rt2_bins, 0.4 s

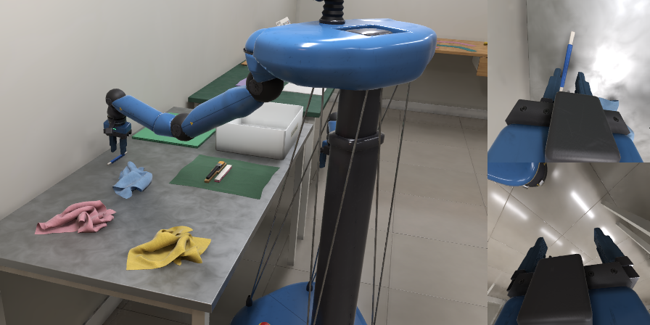R 319 -410 709, 0 0 -100, 100 0 0, 94. L 703 414 848, 19 -8 -98, -82 -57 -11, 31. Base. Camera -1098 1247 1612, 72 -58 -38, -62 -78 4

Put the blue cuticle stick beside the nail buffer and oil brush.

0 128 128 128 128 128 128 0 132 129 119 127 142 125 179 128 128 128
